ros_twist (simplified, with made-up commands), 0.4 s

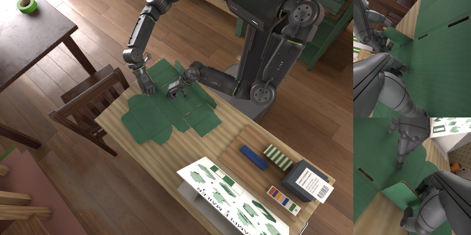R 587 -152 29, 16 -2 -99, 11 99 0, 8, tips 15 25 91, 15 54 91, 5 36 63, -9 34 55, -18 33 50. L 507 -41 10, 22 22 -95, -69 72 0, 62, tips 11 12 103, 11 -90 103, 5 -37 62, -8 -33 56, -18 -33 50. Base. Camera 779 454 1071, -17 -36 -92, -75 65 -11

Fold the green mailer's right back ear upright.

right_twist: {linear: {x: 0.002, y: -0.001, z: 0.000}, angular: {x: 0.00, y: 0.00, z: 0.00}}
right_gripper: {position: 0.001}
right_thumb: {thumb_x: 0.000, thumb_y: 0.015, thumb_z: 0.000}
right_index: {index_x: 0.003, index_y: -0.013, index_z: 0.000}
right_middle: {middle_x: 0.000, middle_y: 0.000, middle_z: 0.000}
right_ring: {ring_x: 0.000, ring_y: 0.000, ring_z: 0.000}
right_little: {little_x: 0.000, little_y: 0.000, little_z: 0.000}
left_twist: {linear: {x: 0.002, y: -0.002, z: -0.004}, angular: {x: 0.00, y: 0.00, z: 0.00}}
left_gripper: {position: 0.060}
left_thumb: {thumb_x: 0.003, thumb_y: -0.002, thumb_z: 0.001}
left_index: {index_x: 0.004, index_y: 0.002, index_z: 0.001}
left_middle: {middle_x: 0.000, middle_y: 0.000, middle_z: 0.000}
left_ring: {ring_x: 0.000, ring_y: 0.000, ring_z: 0.000}
left_little: {little_x: 0.000, little_y: 0.000, little_z: 0.000}
cmd_vel: {linear: {x: 0.000, y: 0.000}, angular: {z: 0.000}}
